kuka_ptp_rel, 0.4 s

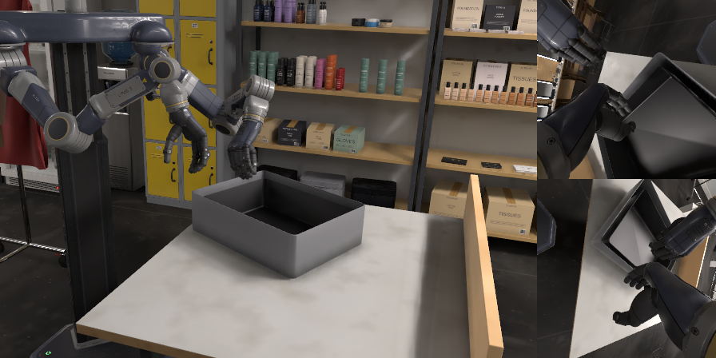R joints -32 65 -32 64 25 -102 -46, 468 168 241, 40 -39 -83, -11 88 -47, 62, tips 15 8 124, 21 85 125, 4 85 125, -12 86 122, -28 88 109. L joints 77 54 -62 96 74 -92 -73, 452 367 187, 23 23 -95, -31 94 15, 19, tips 15 -30 124, 21 -64 125, 4 -64 126, -13 -64 121, -28 -66 109. Torso joints 689. Camera 1714 -223 654, -84 43 -33, 45 89 3

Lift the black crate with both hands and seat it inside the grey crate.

R: PTP_REL {A1 5.34, A2 -1.88, A3 0.86, A4 4.52, A5 -0.98, A6 -3.27, A7 0.49}
L: PTP_REL {A1 5.76, A2 -12.11, A3 -5.04, A4 13.38, A5 -1.67, A6 1.51, A7 6.91}
L: GRIP(19.2)
